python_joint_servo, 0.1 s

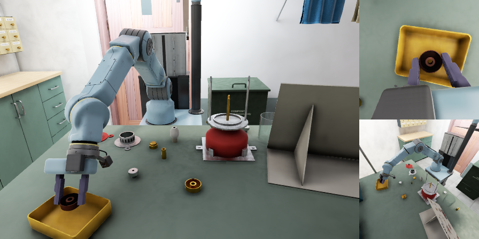R joints 2 49 -9 72 18 30 -33, 797 -74 53, 58 1 -81, 0 -100 -1, 41. Torso joints 391. Base. Camera 1184 180 405, -92 -7 -39, -6 100 -3
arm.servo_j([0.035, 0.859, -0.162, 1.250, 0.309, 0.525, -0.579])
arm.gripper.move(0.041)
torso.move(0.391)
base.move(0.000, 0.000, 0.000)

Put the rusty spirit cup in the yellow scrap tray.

arm.servo_j([0.045, 0.881, -0.141, 1.268, 0.327, 0.477, -0.582])
arm.gripper.move(0.031)
